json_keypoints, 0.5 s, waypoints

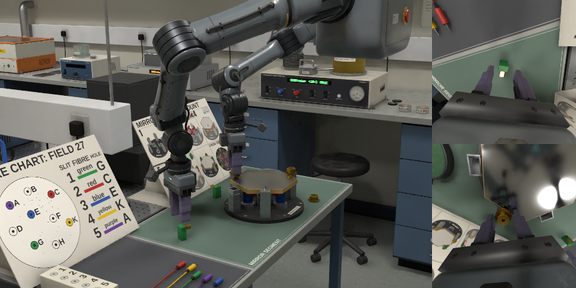R 390 17 114, 0 0 -100, -69 73 0, 41. L 383 331 76, 0 0 -100, 89 -46 0, 44. Base. Camera -481 1535 695, 51 -82 -27, -85 -52 -2
{"right": {"points": [389.5, 16.5, 234.3, 410.6, -5.7, 114.3, 368.7, 38.7, 114.3]}, "left": {"points": [382.6, 330.9, 195.6, 411.0, 315.7, 75.6, 354.2, 345.3, 75.5]}, "base": [0.0, 0.0, 0.000]}

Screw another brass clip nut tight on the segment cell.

{"right": {"points": [389.8, 15.2, 235.8, 418.8, 25.5, 115.8, 361.3, 5.0, 115.7]}, "left": {"points": [382.8, 330.9, 195.7, 411.2, 315.7, 75.8, 354.4, 345.3, 75.6]}, "base": [0.0, -0.1, 0.000]}
